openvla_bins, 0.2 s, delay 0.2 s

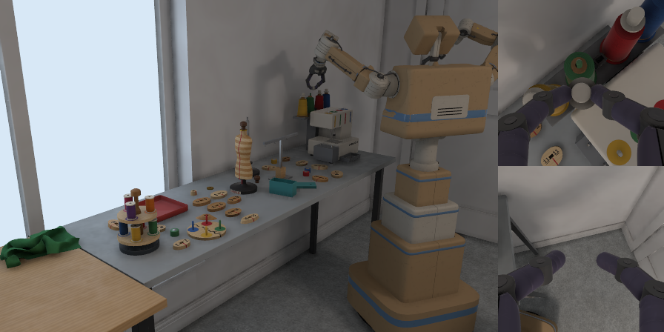R 986 -558 2603, -38 50 78, 84 -15 52, 28, tips 0 -23 146, 0 22 147. L 352 -433 2533, -10 66 75, 98 -6 18, 14, tips 0 16 145, 0 -15 147. Base. Camera 721, 0 -95 -30

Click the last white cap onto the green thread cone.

128 128 128 128 128 128 58 128 128 128 128 128 128 126 127 136 126 128 130 0 128 128 128 128 128 128 128 128 128
